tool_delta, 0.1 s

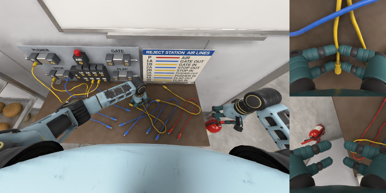R 390 545 164, 0 100 0, -95 0 31, 20, tips 19 -18 109, 19 18 109, -19 18 109, -19 -18 109. L -32 685 316, 1 100 0, -85 1 -53, 0, tips 18 8 107, 19 -9 107, -19 -11 107, -19 12 107. Base. Head 1 62. Camera 675, 0 88 47, 100 0 0

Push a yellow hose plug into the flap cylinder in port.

R500500500500500500501t500499499i500500500m500500500r500500500 L500501503500500500500t500489492i500517485m500516486r500483487 B500500500
